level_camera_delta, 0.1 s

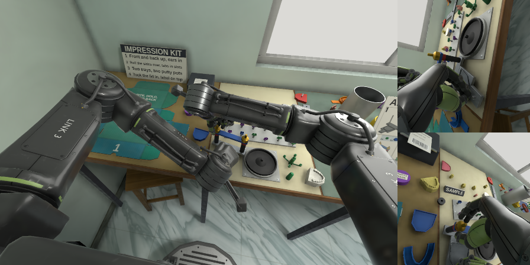R 65 466 406, 4 100 -3, 65 0 76, 27, tips 15 25 124, 24 68 125, 6 68 125, -10 40 63, -22 39 55. L 69 535 301, -27 90 34, -76 2 -65, 0, tips 10 -40 122, 22 -42 120, 7 -52 124, -10 -41 61, -22 -40 55. Base. Camera 561, 0 77 64, 100 0 0

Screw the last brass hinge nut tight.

R500501500500500500498t500500500i500499500m500500500r500500503l501498502 L496511498499500501500t501498500i505487505m500501500r500500500l501500500 B500500500
